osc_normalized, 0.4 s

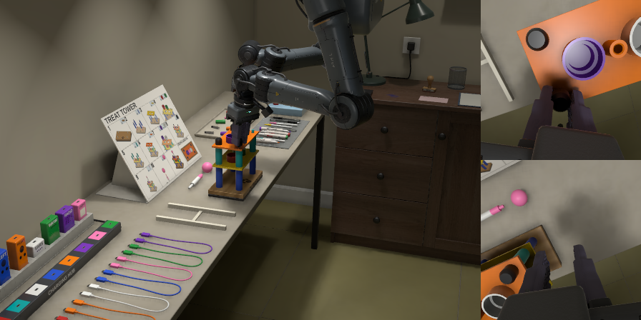R 357 -91 219, 16 -4 -99, -25 -97 0, 30. L 288 131 197, 15 -9 -98, -50 -87 0, 21. Base. Camera -352 2002 926, 30 -88 -37, -95 -32 0

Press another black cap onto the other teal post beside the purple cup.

[0.000, 0.000, 0.000, 0.000, 0.000, 0.000, 0.37, 0.000, -0.001, -0.042, 0.000, 0.000, 0.000, 1.00, 0.000, 0.000, 0.000]
